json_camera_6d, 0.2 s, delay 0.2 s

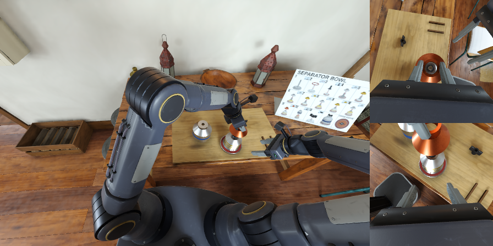R 343 113 651, -36 21 91, 72 -56 41, 72. L 267 11 668, 54 44 72, 13 80 -59, 38. Base. Camera 754, 0 -59 -81
{"right": {"position": [0.343, 0.113, 0.651], "rotation": [-0.598, -0.800, -0.051, 0.717, -0.562, 0.413], "gripper": 0.072}, "left": {"position": [0.267, 0.011, 0.668], "rotation": [0.834, -0.410, -0.369, 0.131, 0.797, -0.590], "gripper": 0.038}, "base": [0.000, 0.000, 0.000]}

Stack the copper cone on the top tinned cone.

{"right": {"position": [0.343, 0.113, 0.651], "rotation": [-0.599, -0.799, -0.052, 0.716, -0.563, 0.412], "gripper": 0.072}, "left": {"position": [0.268, 0.016, 0.674], "rotation": [0.833, -0.411, -0.369, 0.131, 0.796, -0.590], "gripper": 0.027}, "base": [0.000, 0.000, 0.000]}
